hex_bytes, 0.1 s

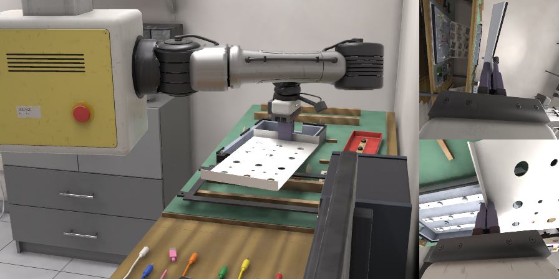R 198 482 1503, 0 100 0, -43 0 -90, 1. L -512 489 1799, 99 -2 14, -2 -100 0, 2. Base. Camera 586, -1 31 95, 100 2 0

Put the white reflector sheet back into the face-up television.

7BA6EB8017F5802801FFF800800800800800800FFF800800800
